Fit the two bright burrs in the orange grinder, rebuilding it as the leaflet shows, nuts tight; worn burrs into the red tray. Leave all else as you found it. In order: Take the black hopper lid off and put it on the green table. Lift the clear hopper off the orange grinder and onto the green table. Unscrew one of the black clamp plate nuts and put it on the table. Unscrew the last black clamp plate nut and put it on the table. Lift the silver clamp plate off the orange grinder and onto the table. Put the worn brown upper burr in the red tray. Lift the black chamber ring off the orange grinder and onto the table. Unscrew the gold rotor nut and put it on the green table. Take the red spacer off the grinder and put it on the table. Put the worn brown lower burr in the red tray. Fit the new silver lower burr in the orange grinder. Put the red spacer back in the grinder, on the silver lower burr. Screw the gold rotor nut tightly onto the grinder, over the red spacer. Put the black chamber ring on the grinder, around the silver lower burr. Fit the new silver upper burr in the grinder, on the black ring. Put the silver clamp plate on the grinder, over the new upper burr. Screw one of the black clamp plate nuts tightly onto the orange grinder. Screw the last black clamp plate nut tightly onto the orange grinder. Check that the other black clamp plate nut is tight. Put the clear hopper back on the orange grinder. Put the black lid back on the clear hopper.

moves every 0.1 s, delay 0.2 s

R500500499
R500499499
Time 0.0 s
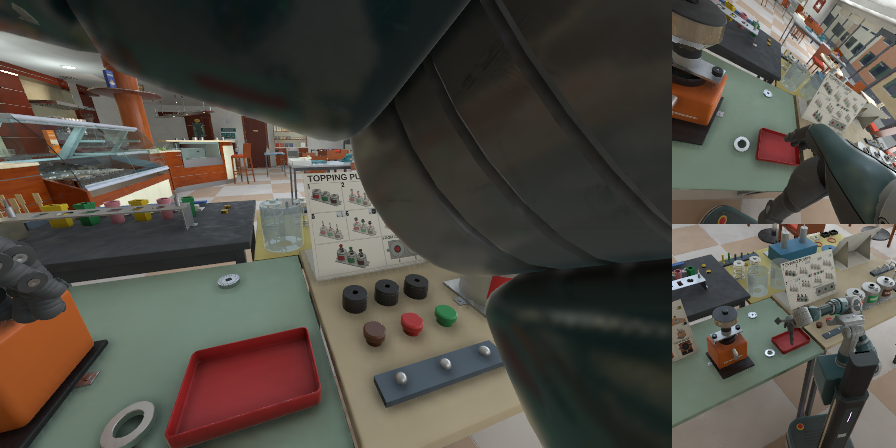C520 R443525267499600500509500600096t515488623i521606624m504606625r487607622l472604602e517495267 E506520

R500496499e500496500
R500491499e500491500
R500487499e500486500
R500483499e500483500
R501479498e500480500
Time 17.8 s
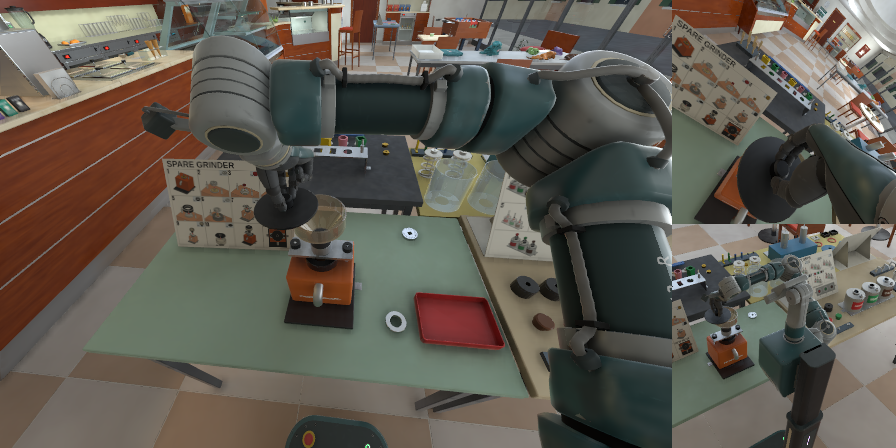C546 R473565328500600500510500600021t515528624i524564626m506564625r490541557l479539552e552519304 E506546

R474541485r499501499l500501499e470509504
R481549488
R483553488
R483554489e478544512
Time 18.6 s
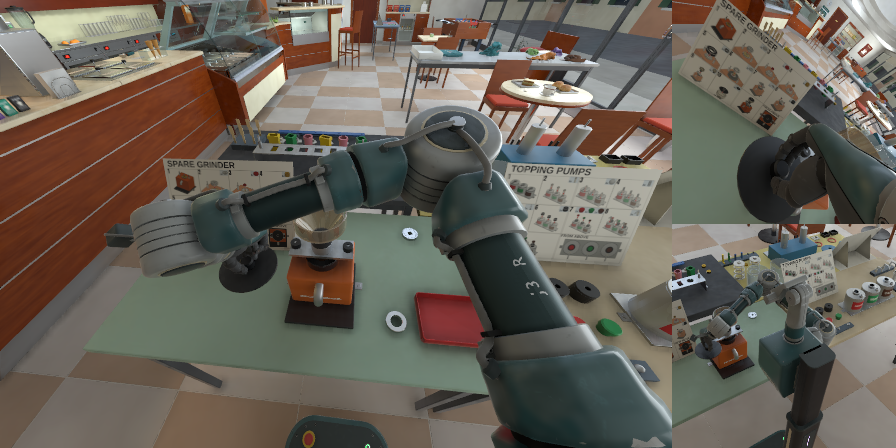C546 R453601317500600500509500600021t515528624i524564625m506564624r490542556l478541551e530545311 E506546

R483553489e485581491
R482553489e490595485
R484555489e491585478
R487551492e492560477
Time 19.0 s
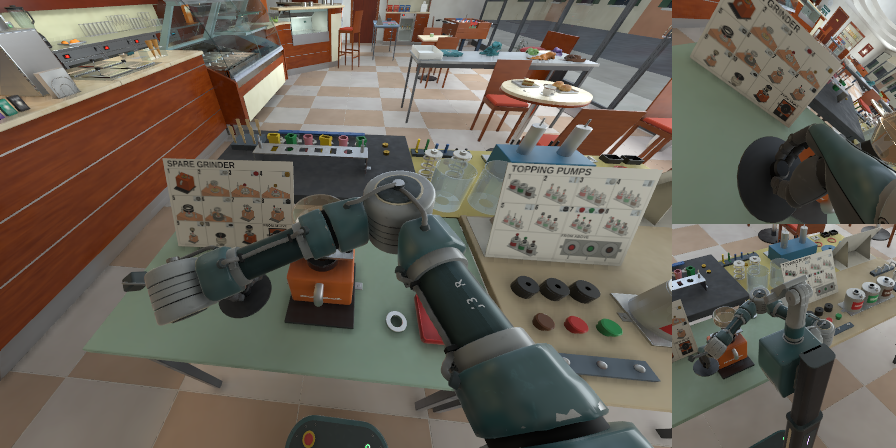C546 R446623313500600500509500600021t515528624i524564625m506564624r490542556l478541551e523574308 E506546

R491544493e497549478
R496533497e501537482
R499522499e503526486
R500511500e503514492
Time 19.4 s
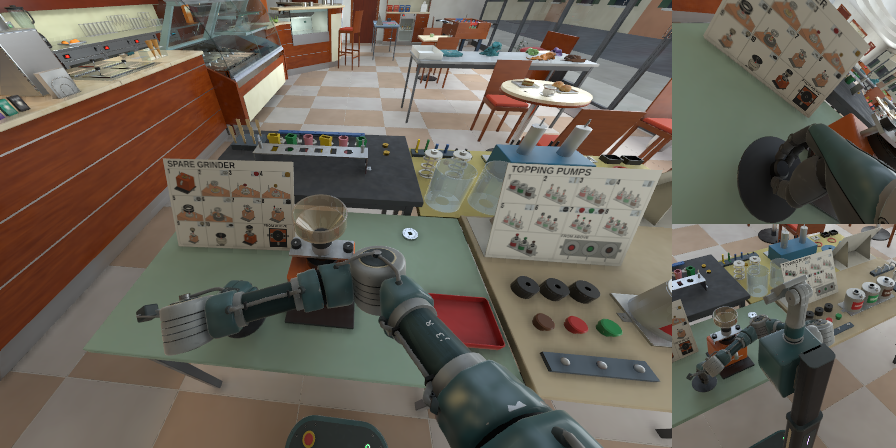C546 R442643310501600500510500600021t515528624i524564625m506564624r490542556l478541551e520594299 E506546

R500504499500500501500
hold
hold
hold
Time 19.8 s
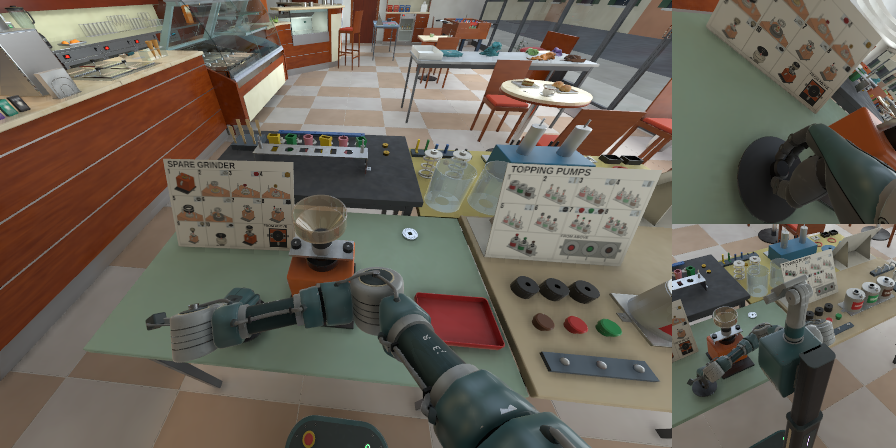C546 R441648310500600500510500600021t515528624i524564625m506564624r490542556l478541551e521598297 E506546

hold
R502499499
hold
hold
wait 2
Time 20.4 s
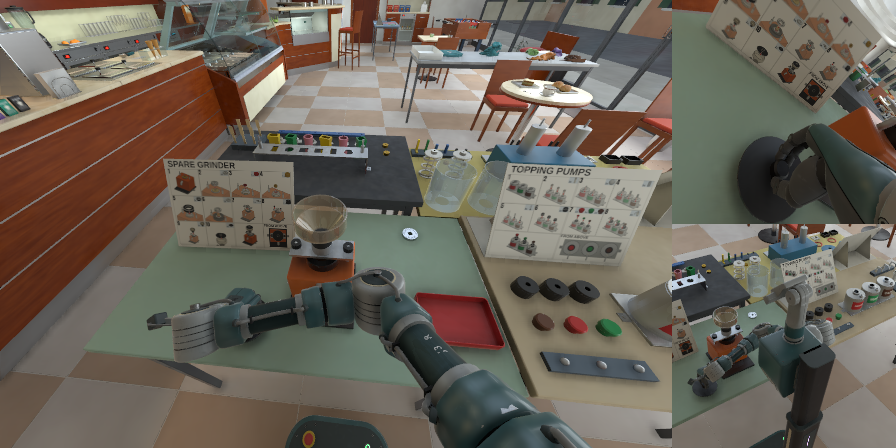C546 R442648310500600500510500600021t515528624i524564625m506564624r490542556l478541551e521598297 E506546

R500500500
R500502500e501507496
R500503499i498490497m501494498r500501500l500501500e502511494
R501503499e502511493
R501503499e501509494
R500503499e501509494
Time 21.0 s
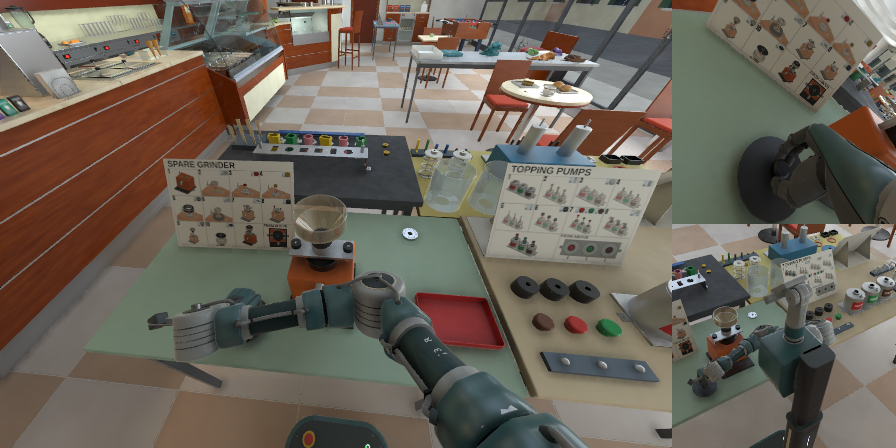C546 R442649310500600500510500600021t515528624i524564625m506564625r490542556l478542551e522601295 E506546

R500504499e501509494
Re501508494
R500502499
hold
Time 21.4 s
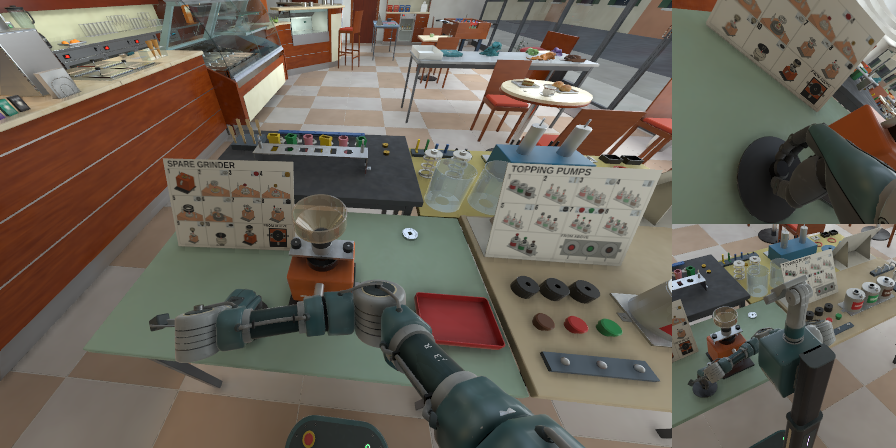C546 R442650310500600500510500600021t515528624i524564625m507564625r490543556l478542551e522605293 E506546

R500500499
hold
hold
R500501499
R500502499e501507495
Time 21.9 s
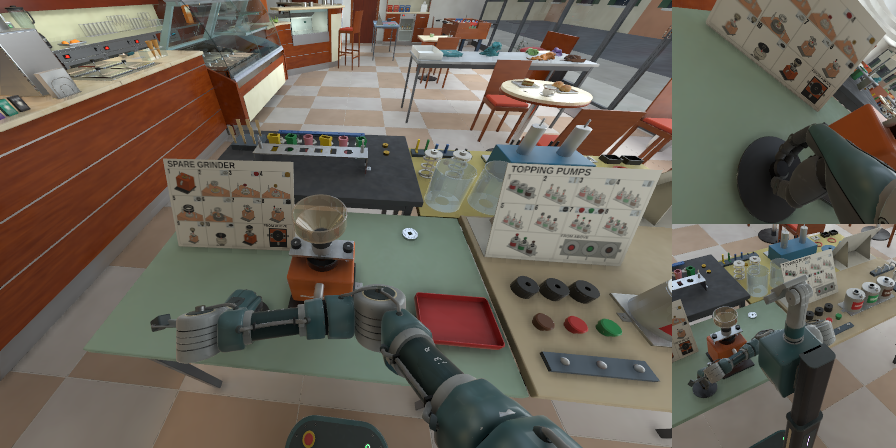C546 R442651310500600500510500600021t515528624i524564625m507564625r490543556l478542551e522606292 E506546

R500503499e501510492
R500499499e500497502
hold
hold
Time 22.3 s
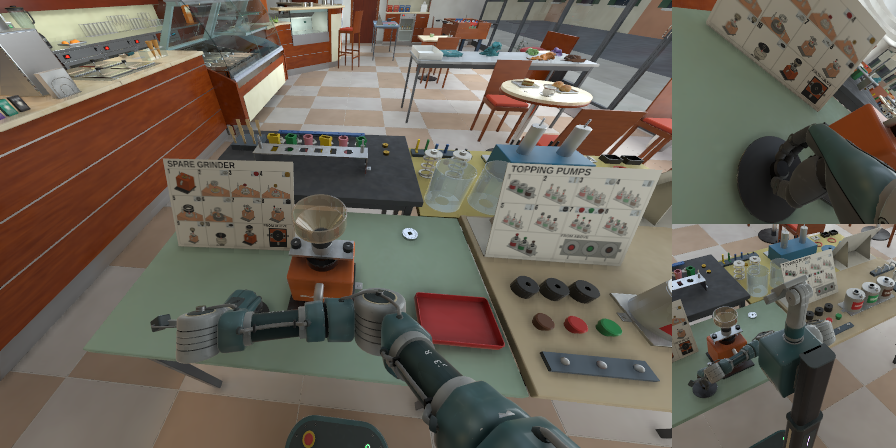C546 R442651310500600500510500600021t515528624i524564625m507564625r490543556l478542551e522607291 E506546

hold
hold
R501500499
Rt501510498i499494498m500497499
R501500499500501500500t500502500i500499500m500499500e500504497
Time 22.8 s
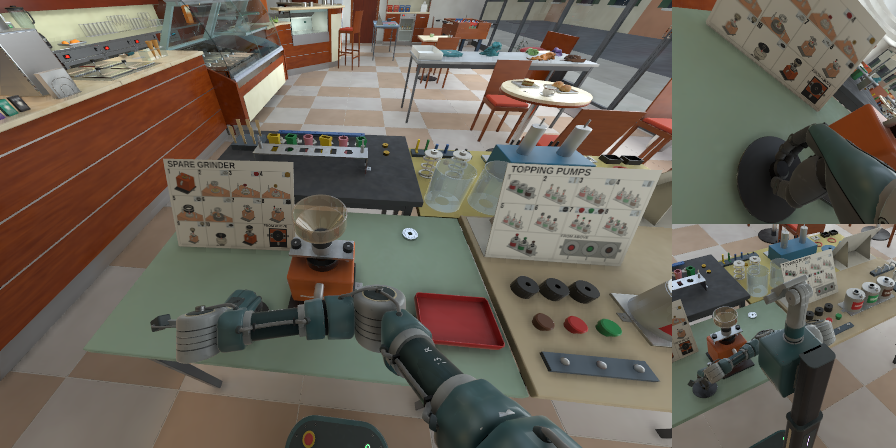C546 R442651310500600500509500600021t515528624i524564625m507564625r490543556l478542551e522606292 E506546

Rt500499500i500501500m500501500e500506495
R500500499500500500500t500499500i500502500m500502500
R500496499t500498500i500502500m500502500
R500487500t500498500i500503500m500503500
R501474500t500493500i500508500m500508500r500499502l501499502
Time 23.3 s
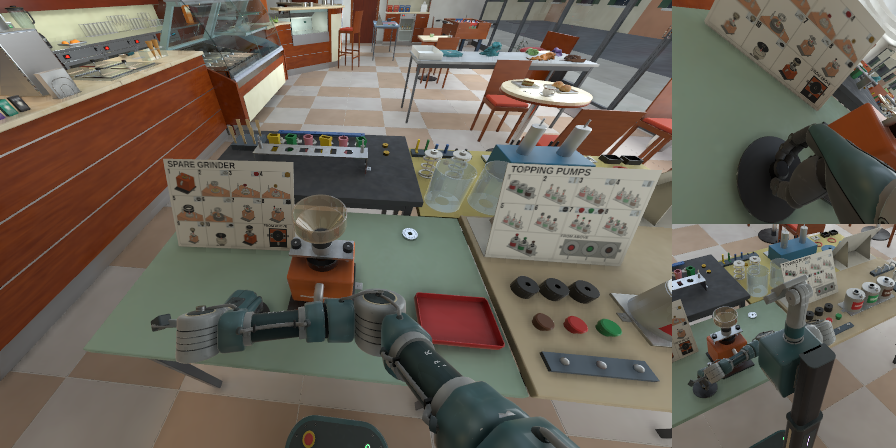C546 R442651310500600500510500600025t515526624i524566625m507565625r490543556l478542551e522607291 E506546

R502461501t500493500i500508500m500509500r500497504l500499503
R506453504r500498506l501498505e501478517
R512450509500499500500r500499504l500499503e507463527
R518451514r500500502l501498504e514452532
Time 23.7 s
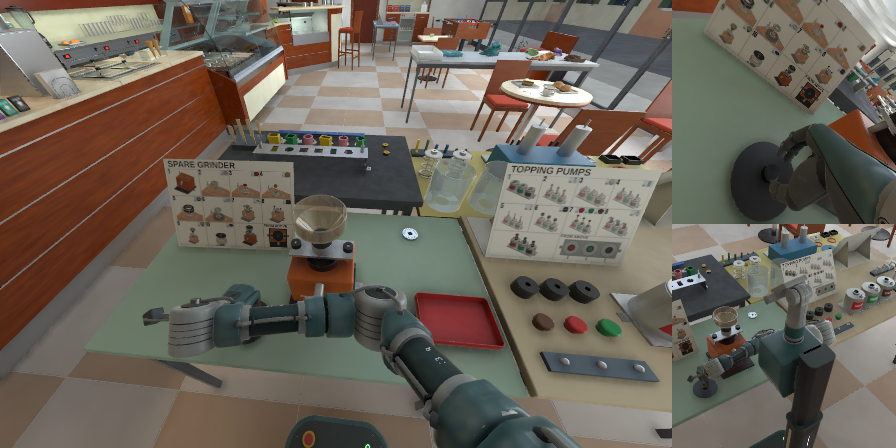C546 R442639311500600500510500600039t515520624i524573626m507574625r490541559l478541553e522602295 E506546

R520451515499500499500r500500502e518445531
R520452515r500500502l501499503e519442527
R520451516498500500500r500500502e522439523
R520452516r500500502e524437518
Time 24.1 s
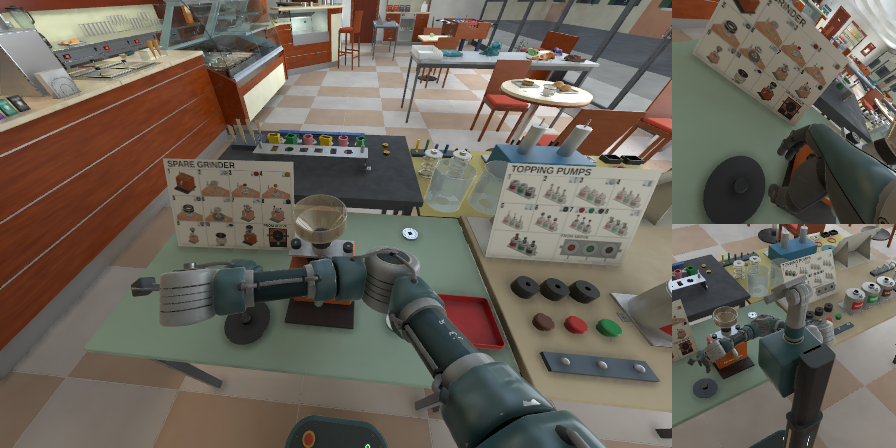C546 R449619316500600499509501600042t515518624i524575626m507575625r490540563l479539558e528581307 E506546

R521451516498500500500m499500500r500500502l500500501e524436512
R521452516
R522453517498500499500
R523455519e529427495
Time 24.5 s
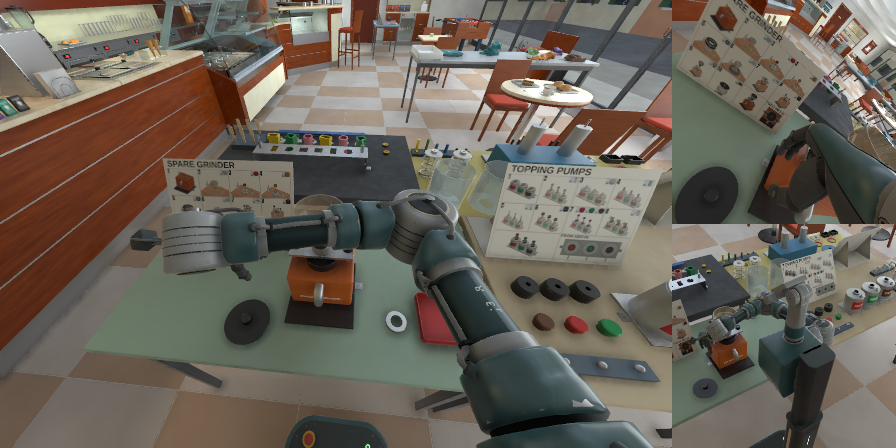C546 R458599323500600497510503600042t515518624i524575626m506575625r490540565l479539559e538557312 E506546

R525457522498500500500e532423491
R529458524498501500500
R532469526497500500500
R536477531498500500500
